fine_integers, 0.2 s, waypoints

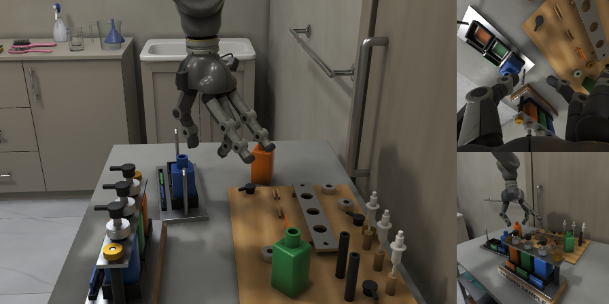R 520 280 166, 3 -2 -100, 89 -45 4, 55, tips 0 -40 176, 30 125 157, 0 38 178, -30 124 158. Camera 748 -539 537, -20 89 -42, 98 22 0
52046,27992,16639,26484,16256,293,5505,0,-3998,17581,3034,12496,15679,0,3838,17793,-3034,12368,15799

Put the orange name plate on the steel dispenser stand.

54992,27222,16624,29151,10346,258,5510,0,-3983,17589,3034,12393,15806,0,3799,17788,-3034,12605,15622
